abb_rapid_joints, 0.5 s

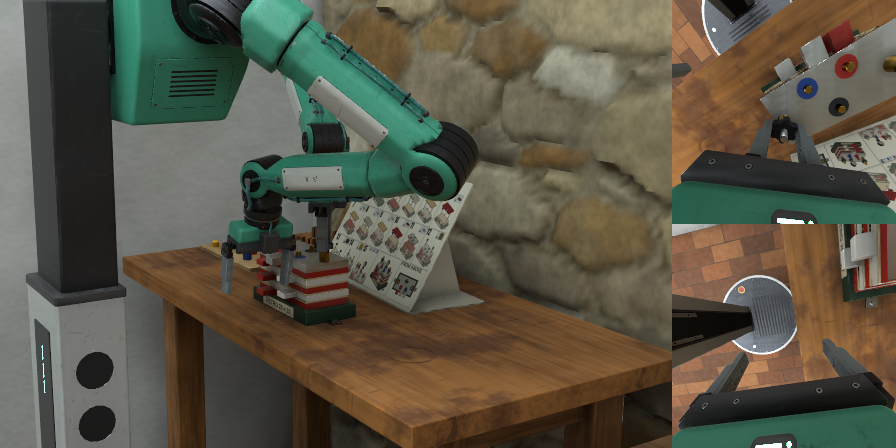R joints 48 32 -116 130 -153 73 22, 198 -66 946, -1 19 -98, 100 0 -1, 110. L joints 83 13 -127 109 68 -57 -115, 399 22 978, -1 0 -100, 65 76 -1, 34. Torso joints 897. Base. Camera -639 -1700 1457, 51 83 -21, 85 -53 0
T_ROB_R: MoveAbsJ [47.6,32.1,-116.4,130.2,-153.1,72.6,22.1], vmax, fine, tool0;
T_ROB_R: g_MoveTo 109.7;
T_ROB_L: MoveAbsJ [82.7,12.8,-126.9,109.0,67.8,-56.9,-115.0], vmax, fine, tool0;
T_ROB_L: g_MoveTo 33.8;
Set_torso [896.7];
Set_base [0.0,0.0,0.0];

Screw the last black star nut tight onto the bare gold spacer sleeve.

T_ROB_R: g_MoveTo 110.0;
T_ROB_L: MoveAbsJ [85.5,10.4,-130.2,109.0,69.3,-54.1,-139.1], vmax, fine, tool0;
T_ROB_L: g_MoveTo 0.0;
Set_base [-0.1,0.2,0.0];
